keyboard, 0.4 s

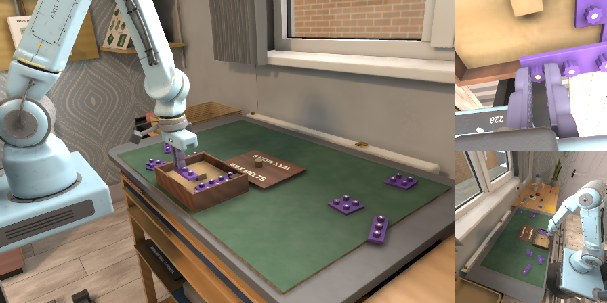R -150 339 817, 0 100 0, 57 0 -82, 12. Base. Camera 431, -3 37 93, 100 8 0

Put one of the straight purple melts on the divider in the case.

> a3 f6 x3
